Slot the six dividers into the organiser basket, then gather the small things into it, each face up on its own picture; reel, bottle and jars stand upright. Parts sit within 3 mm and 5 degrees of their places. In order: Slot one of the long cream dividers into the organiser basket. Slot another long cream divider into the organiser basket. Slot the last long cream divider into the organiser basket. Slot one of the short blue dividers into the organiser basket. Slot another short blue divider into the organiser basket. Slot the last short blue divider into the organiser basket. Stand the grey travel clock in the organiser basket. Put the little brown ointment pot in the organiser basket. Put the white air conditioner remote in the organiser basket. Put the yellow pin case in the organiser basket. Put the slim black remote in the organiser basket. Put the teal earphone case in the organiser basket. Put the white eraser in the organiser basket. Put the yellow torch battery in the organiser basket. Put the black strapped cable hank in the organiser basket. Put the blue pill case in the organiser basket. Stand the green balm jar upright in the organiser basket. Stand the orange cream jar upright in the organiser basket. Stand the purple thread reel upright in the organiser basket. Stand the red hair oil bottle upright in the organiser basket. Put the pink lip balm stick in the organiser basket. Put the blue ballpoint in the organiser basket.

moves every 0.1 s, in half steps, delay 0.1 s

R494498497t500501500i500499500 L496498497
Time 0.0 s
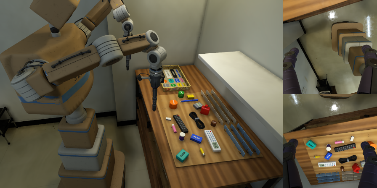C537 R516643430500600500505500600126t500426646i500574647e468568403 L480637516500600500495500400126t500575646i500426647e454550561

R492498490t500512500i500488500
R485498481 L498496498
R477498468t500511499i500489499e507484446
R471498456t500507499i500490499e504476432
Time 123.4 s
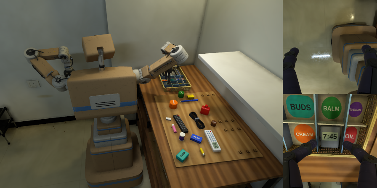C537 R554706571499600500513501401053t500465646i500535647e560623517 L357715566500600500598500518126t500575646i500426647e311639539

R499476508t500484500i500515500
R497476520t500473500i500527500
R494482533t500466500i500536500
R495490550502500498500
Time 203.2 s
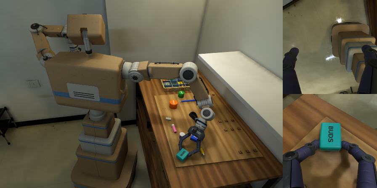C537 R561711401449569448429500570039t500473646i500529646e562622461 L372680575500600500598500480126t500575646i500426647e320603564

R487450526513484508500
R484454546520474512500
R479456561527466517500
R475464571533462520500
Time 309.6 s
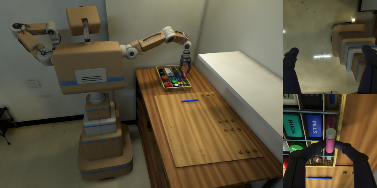C537 R593700592502599487599500513013t500486646i500515646e547611571 L333680593500600500598500519126t500575646i500426647e289603563

R500510500i500494498
hold
hold
Rt500504499
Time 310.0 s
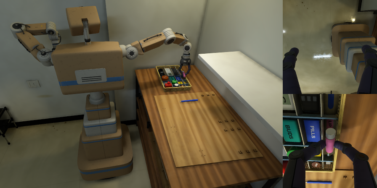C537 R594703593501599487599500512014t500485646i500515646e547613572 L333680592500600500598500519126t500575646i500426647e289603563

hold
R496502497
R496510497502500498500
R496514497
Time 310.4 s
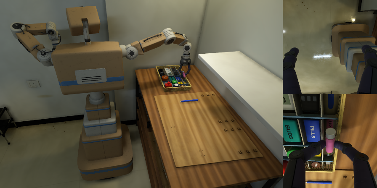C537 R593703593501599487599500512014t500485646i500515646e547614572 L333680592500600500598500519126t500575646i500426647e289603563

R496512497502500500500
R496506497
R496500497
hold
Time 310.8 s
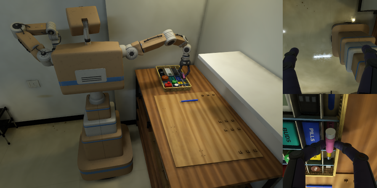C537 R593706593502599489599500512014t500485646i500515646e548615571 L333680592500600500598500519126t500575646i500426647e289603563

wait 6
Rt500502499i500497499
Rt500501500i500499500
Rt500498500i500502500
Rt500496500i500504500
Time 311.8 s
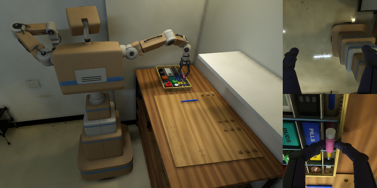C537 R593707593502599489599500512015t500484646i500516647e548615571 L333680592500600500598500519126t500575646i500426647e289603563

hold
Rt500497500
hold
hold
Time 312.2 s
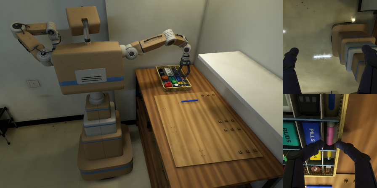C537 R593707593502599489599500512022t500480646i500519646e548615571 L333680592500600500598500519126t500575646i500426647e289603563

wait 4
R495484493500496498500t500495500i500506500
R494472489498492498500
R492472478497486495500
R487478467493476493500t500498500
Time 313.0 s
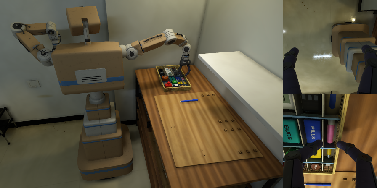C537 R593705592503599489599499515028t500477646i500522646e548613569 L333680593500600500598500519126t500575646i500426647e289603563

R484482454490464490500
R479486444486458487500
R477490433484452489500
R477492425481448491500
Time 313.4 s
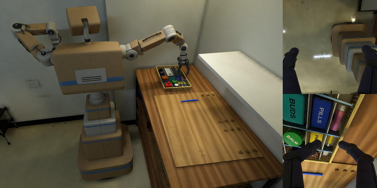C537 R590701583514598483592494539034t500474646i500525647e546604560 L333680592500600500598500519126t500575646i500426647e289603563

R478496419484446497500
R479500411485442504500e476460461
R482502404488442510500
R483504400491444515500
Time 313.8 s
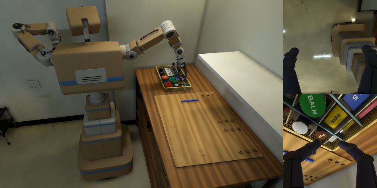C537 R586700566525595480567498574034t500474646i500525647e542594551 L333680592500600500598500519126t500575646i500426647e289603563

R485506398499448520500
R490508395502448525500
R492510393504450525500
R494512397506452523500
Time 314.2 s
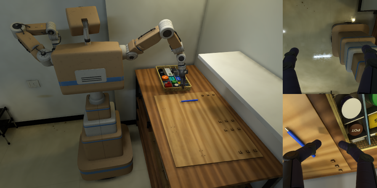C537 R584703544519597487532507595034t500474646i500525647e538590538 L333680592500600500598500519126t500575646i500426647e289603563

R493512403508456522500
R492510415509462520500
R495510434508470514500
R496512451505476509500
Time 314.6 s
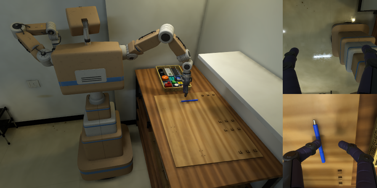C537 R583706523505600497498503600034t500474646i500525646e538594528 L333680592500600500598500519126t500575646i500426647e289603563

R497514469503486507500
R498516486502494502500
hold
R496500497
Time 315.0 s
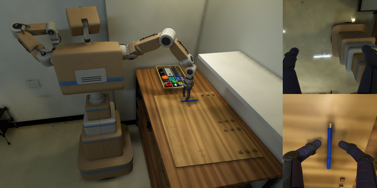C537 R583709517500600500486500599034t500474646i500525646e540599524 L333680592500600500598500519126t500575646i500426647e289603563

hold
hold
R500498498
hold
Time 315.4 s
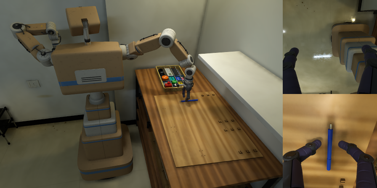C537 R582710516500600500486500599034t500474646i500525646e540599524 L333680592500600500598500519126t500575646i500426647e289603563

R500506498t500505500i500495500
R500520498
R500526500t500505500
R500522500t500505500i500495500
